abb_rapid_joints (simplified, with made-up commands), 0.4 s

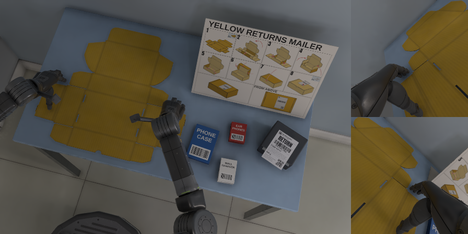R joints 51 31 -47 81 35 -71 32, 597 -208 800, -9 -1 -100, 99 5 -9, 96, tips 15 -12 123, 21 106 124, 4 106 125, -13 107 122, -28 104 102. L joints 55 34 -54 80 40 -68 35, 599 209 801, -8 0 -100, -100 6 8, 96, tips 15 12 123, 21 -106 124, 4 -106 125, -13 -107 122, -28 -104 102. Torso joints 275. Base. Camera 189 -330 2082, 31 7 -95, 24 -97 1
T_ROB_R: MoveAbsJ [51.0,30.9,-47.3,80.8,35.5,-71.2,31.7], v10, fine, tool0;
T_ROB_R: g_MoveTo 96.0;
T_ROB_R: Set_thumb [14.9,-12.1,123.1];
T_ROB_R: Set_index [21.1,105.7,124.2];
T_ROB_R: Set_middle [3.9,106.4,125.2];
T_ROB_R: Set_ring [-12.5,106.7,121.6];
T_ROB_R: Set_little [-28.2,104.4,102.2];
T_ROB_L: MoveAbsJ [54.8,33.6,-54.3,80.5,39.5,-67.8,34.8], v10, fine, tool0;
T_ROB_L: g_MoveTo 96.0;
T_ROB_L: Set_thumb [15.1,12.0,123.1];
T_ROB_L: Set_index [21.1,-105.7,124.2];
T_ROB_L: Set_middle [3.9,-106.4,125.2];
T_ROB_L: Set_ring [-12.5,-106.9,121.6];
T_ROB_L: Set_little [-28.1,-104.4,102.2];
Set_torso [275.1];
Set_base [0.0,0.0,0.0];

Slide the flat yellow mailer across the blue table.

T_ROB_R: MoveAbsJ [46.1,35.2,-46.6,91.4,34.3,-74.0,36.2], v150, fine, tool0;
T_ROB_R: Set_thumb [14.9,-12.0,123.1];
T_ROB_R: Set_middle [3.9,106.3,125.3];
T_ROB_L: MoveAbsJ [50.7,38.0,-53.9,91.1,37.6,-70.9,39.7], v150, fine, tool0;
T_ROB_L: Set_middle [4.0,-106.2,125.3];
Set_base [-0.1,0.0,0.0];
